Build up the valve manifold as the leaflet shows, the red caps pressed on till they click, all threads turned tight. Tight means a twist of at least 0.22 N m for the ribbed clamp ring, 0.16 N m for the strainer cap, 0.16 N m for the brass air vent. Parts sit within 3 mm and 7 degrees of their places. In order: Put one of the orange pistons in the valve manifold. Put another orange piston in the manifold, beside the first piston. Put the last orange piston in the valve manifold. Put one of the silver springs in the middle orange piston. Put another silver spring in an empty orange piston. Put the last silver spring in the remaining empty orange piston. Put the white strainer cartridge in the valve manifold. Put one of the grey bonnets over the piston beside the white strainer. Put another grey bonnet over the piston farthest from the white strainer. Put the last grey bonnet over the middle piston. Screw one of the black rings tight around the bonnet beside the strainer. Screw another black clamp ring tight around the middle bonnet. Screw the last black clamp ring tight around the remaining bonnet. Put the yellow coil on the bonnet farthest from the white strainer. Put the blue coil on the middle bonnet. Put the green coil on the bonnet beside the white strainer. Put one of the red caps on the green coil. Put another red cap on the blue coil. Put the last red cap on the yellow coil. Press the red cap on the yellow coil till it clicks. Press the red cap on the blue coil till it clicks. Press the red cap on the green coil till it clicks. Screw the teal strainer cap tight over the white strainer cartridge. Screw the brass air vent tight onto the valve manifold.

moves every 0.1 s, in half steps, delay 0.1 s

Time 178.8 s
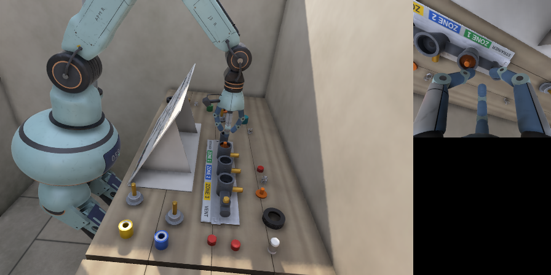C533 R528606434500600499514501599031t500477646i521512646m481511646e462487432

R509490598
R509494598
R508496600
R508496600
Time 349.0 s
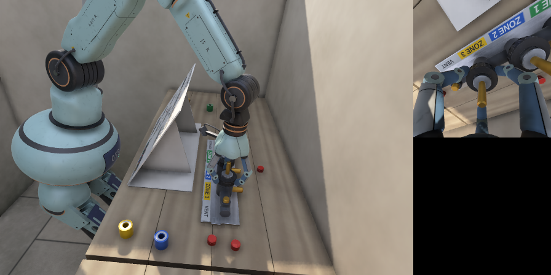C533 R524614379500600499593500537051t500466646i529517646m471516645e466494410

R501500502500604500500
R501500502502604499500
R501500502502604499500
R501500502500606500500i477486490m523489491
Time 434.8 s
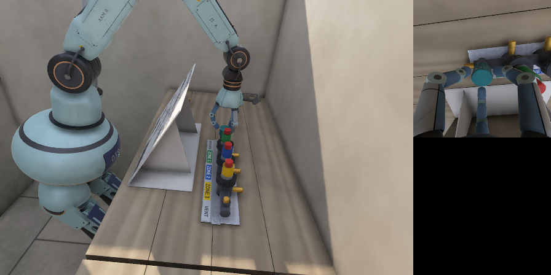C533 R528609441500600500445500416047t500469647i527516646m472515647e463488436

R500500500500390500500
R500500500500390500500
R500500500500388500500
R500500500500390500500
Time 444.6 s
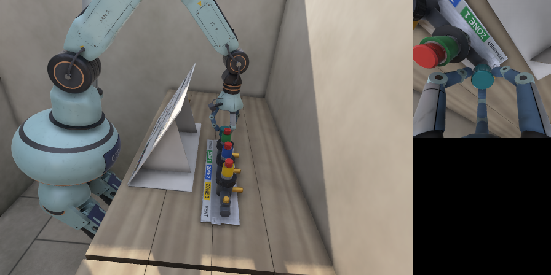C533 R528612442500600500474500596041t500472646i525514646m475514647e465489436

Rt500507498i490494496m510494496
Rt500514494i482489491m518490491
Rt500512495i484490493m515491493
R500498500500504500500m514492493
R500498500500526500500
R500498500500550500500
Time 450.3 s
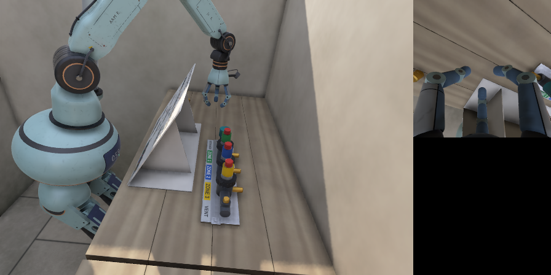C533 R520608495500600499496499400049t500468646i528516646m472516647e462491456

R438518587500446500500
R431518581501446502500
R428518579503446501500
R428518579503448501500
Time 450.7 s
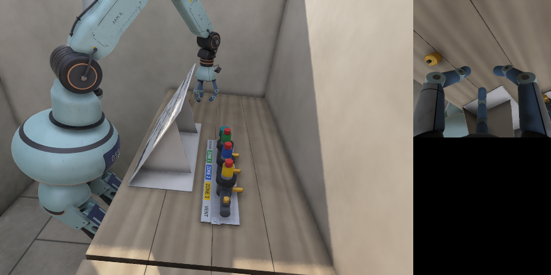C533 R506612514500600499537499407049t500468646i528516646m472516647e460492466

R431516580500448500500
R437516575500452500500
R450514563503460501500
R465512547503470501500
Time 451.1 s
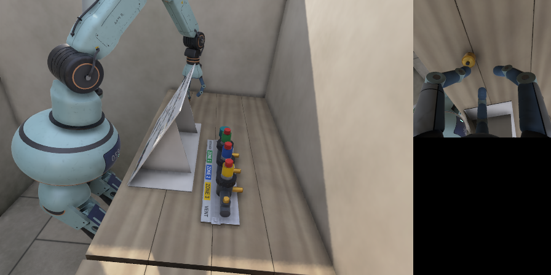C533 R492615530501600499568499427049t500468646i528516646m472516647e455494475

R479510528501482502500
R492504512
R497502503
hold
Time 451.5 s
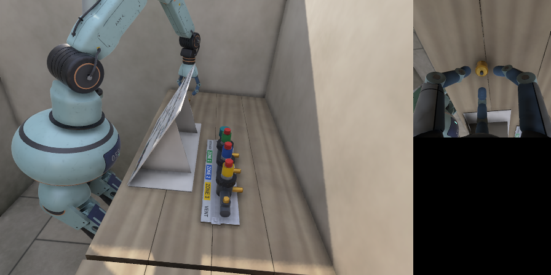C533 R488617536500600500576500435049t500468646i528516646m472516647e454496480

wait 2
R500508500
R500516500500498500500
R500526500
R500530500
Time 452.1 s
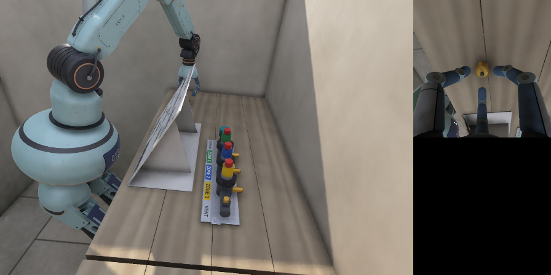C533 R487619536500600500576500435049t500468646i528516646m472516647e454497480

R500526500
R500518500
R500510500
hold
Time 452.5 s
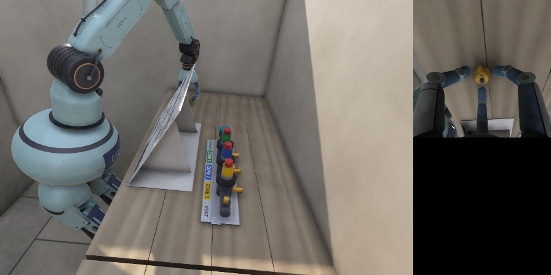C533 R488624536500600500576500436049t500468646i528516646m472516647e456500482

hold
hold
Rt500511500i490495500m510494500
hold
Rt500511500i490495500m510494500
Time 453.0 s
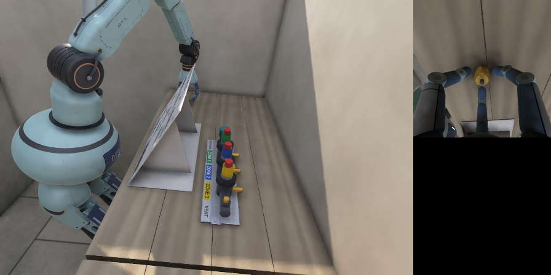C533 R488625536500600500576500436040t500473646i525514646m475514647e456500483

Rt500503499i496498498m504497498
Rt500509497i489493495m511493495
Rt500515493i481489490m519489489
Rt500519491i478487487m523487487
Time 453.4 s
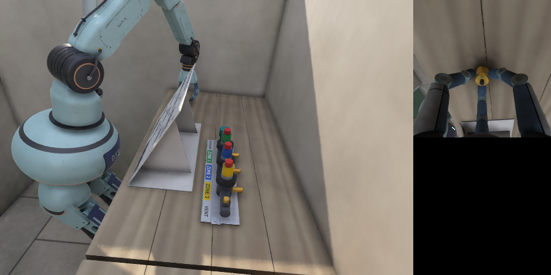C533 R488625536500600500576500436026t500479646i518511645m482510646e456500483

hold
R505490496500498500500
R510474487500494500500
R520460470502484499500
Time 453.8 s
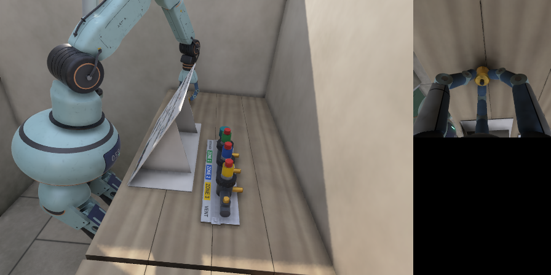C533 R488623535500600500577500436024t500480646i517510645m483509645e456500482

R534454452500474500500
R545454435500464500500
R553458423500456500500
R557462417500454500500
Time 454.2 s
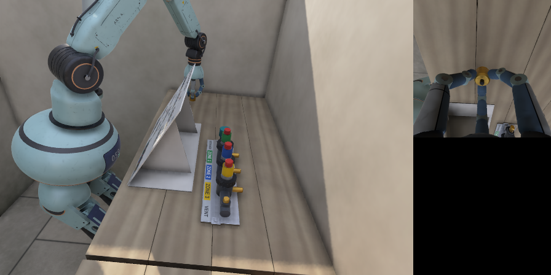C533 R496613524500600501589500455024t500480646i517510645m483509645e456494473

R557466417500454500500
R554468414497452499500
R551470413497452499500
R550470411500452500500
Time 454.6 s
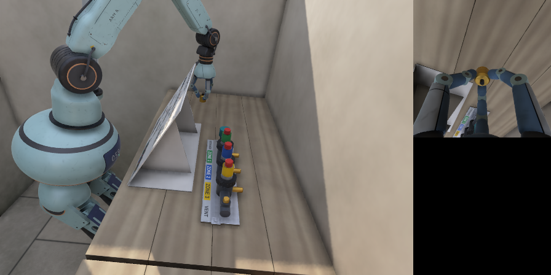C533 R508606505500600500599500488024t500480646i517510645m483509645e457489462

R550472409500452500500
R545474409498452501500
R542474407497452499500
R535474406499452498500i480486488m521489488
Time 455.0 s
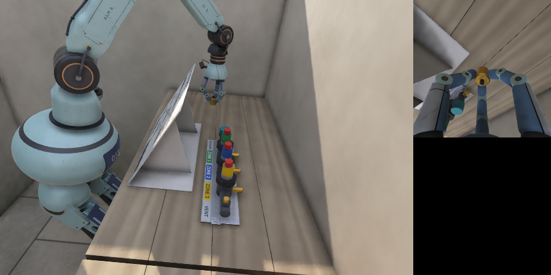C533 R518600485500600501597500524024t500480646i517510645m483509645e457486452

R528474403500452500500
R521476401498452501500
R514476400497452499500
R505476399499452498500
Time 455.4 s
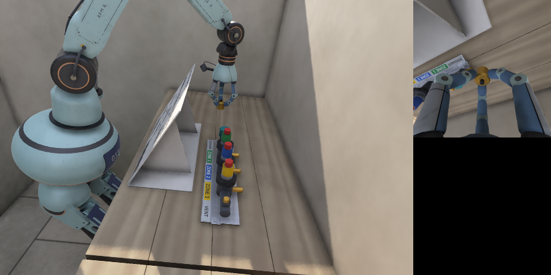C533 R524595464500600500583500556024t500480646i518510645m483510645e455483443

R500476399500452500500
R496478398498452501500
R491478398498452501500
R491478398497452499500
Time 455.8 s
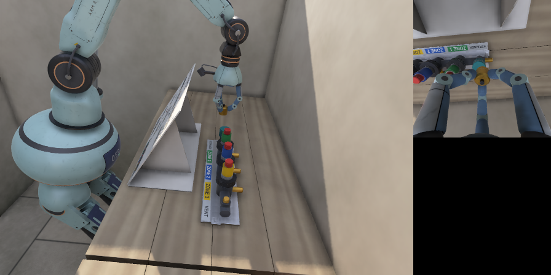C533 R524590441500600501558500582024t500480646i518510645m483510645e451480436

R492478400497452499500
R491480398498452501500
R494484399500452500500
R496486400500452500500
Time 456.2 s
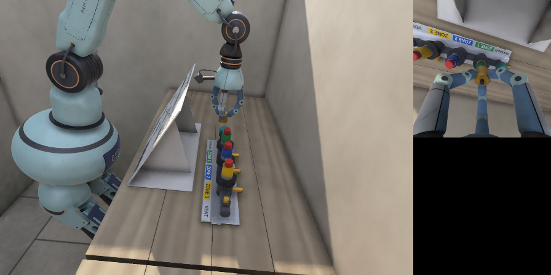C533 R521585419500600500525499597024t500480646i518510645m483510645e447478430

R498488399498452501500
R500492399497452499500
R501498396497452499500
R502506398498452501500
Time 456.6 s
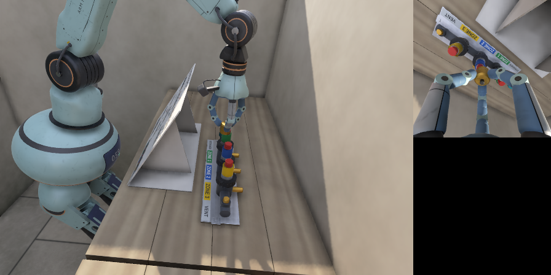C533 R521583396501600500490500599024t500480646i518510645m483510645e448479424

R505514399498454501500
R507528400498454501500t500518491i479487488m520488489
R506542403499454498500
R507558415499460498500
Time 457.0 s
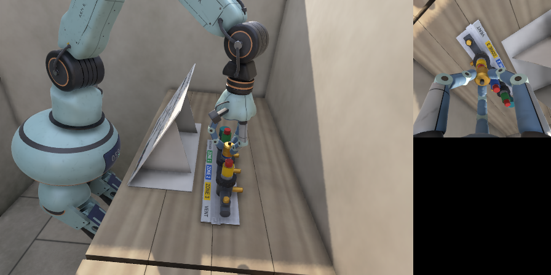C533 R522587374500600500456500590024t500480646i518510645m483510645e454484415

R505572433497468499500
R504578455498478501500
R504574477498488501500
R501554493
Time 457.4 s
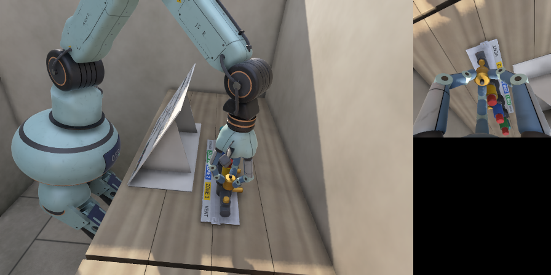C533 R523603361500600500438500579024t500480646i518510645m483510646e462493405

R500524500
R499504503499500498500
hold
hold
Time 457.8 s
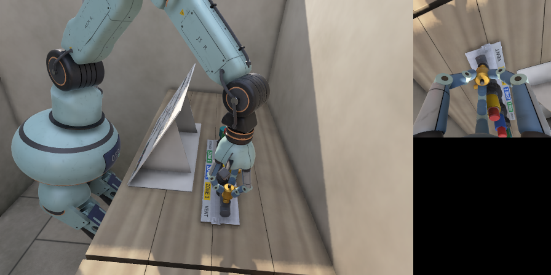C533 R523608361500600500438500578024t500480646i518510645m483510646e465496403

R500500500
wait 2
R502502499
R502506499
R502514499
R500518500
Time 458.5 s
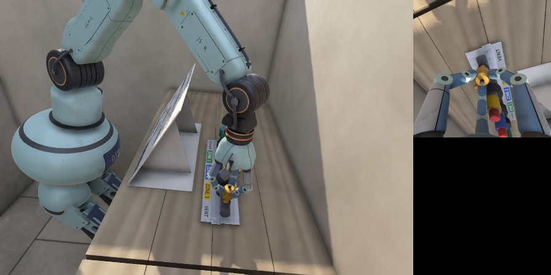C533 R523609361500600500438500578024t500480646i518510645m483510646e465496403

R500514500
R500508500
hold
hold
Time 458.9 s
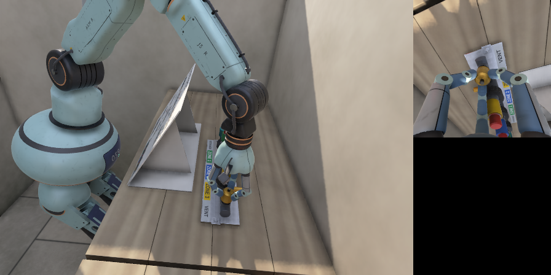C533 R523611361500600500438500578024t500481646i518511646m484510646e466497402

Ri478485486m519486488
hold
R504500499500504500500
R504500499500526500500
R502500499500552500500
